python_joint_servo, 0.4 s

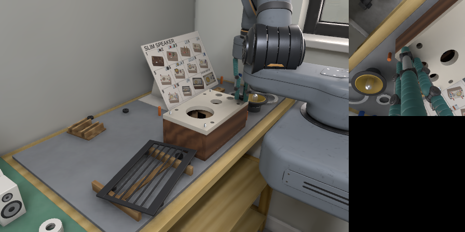R joints -1 60 27 121 -9 37 110, 382 -261 136, 0 1 -100, -2 100 1, 23. Torso joints 856. Base. Camera 20 584 524, 55 -70 -47, -79 -62 0
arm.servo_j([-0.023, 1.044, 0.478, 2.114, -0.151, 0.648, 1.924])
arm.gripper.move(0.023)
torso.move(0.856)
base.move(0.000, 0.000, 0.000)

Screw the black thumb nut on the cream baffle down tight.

arm.servo_j([-0.100, 1.132, 0.507, 2.054, -0.177, 0.687, 2.655])
arm.gripper.move(0.038)
